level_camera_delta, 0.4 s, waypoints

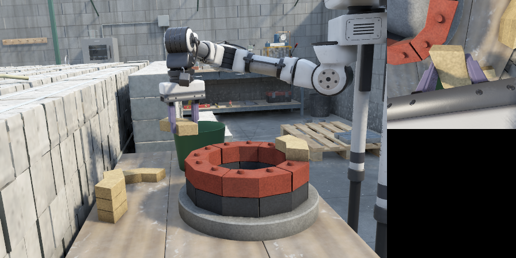R -35 198 923, 0 100 0, -94 0 -35, 50. Base. Camera 389, -1 22 98, 100 5 0

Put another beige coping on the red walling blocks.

R582497408500581500487 B500500500
